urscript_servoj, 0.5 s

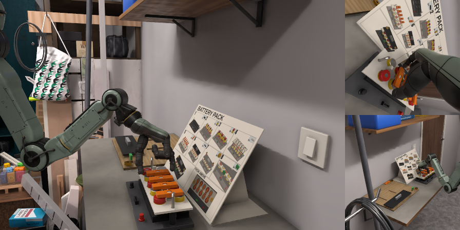R joints 66 18 115 -6 -90 -32, 292 -543 99, -30 -30 -91, 71 -70 0, 57, tips 19 4 149, 20 109 150, 8 53 87, -13 49 77. Torso joints 630. Base. Camera -422 -1006 453, 85 49 -20, 50 -87 2
servoj([1.1483, 0.3183, 2.0022, -0.0972, -1.5651, -0.5521])
rq_move(129)
set_thumb([0.019, 0.004, 0.149])
set_index([0.020, 0.109, 0.150])
set_middle([0.008, 0.053, 0.087])
set_ring([-0.013, 0.049, 0.077])
set_torso([0.630])
set_base([0.000, 0.000, 0.0000])

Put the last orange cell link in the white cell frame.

servoj([0.9765, 0.3383, 2.0863, -0.2470, -1.7243, -0.1934])
rq_move(128)
set_index([0.020, 0.108, 0.150])
set_middle([0.008, 0.053, 0.090])
set_ring([-0.013, 0.048, 0.079])
set_base([0.000, 0.000, -0.0001])
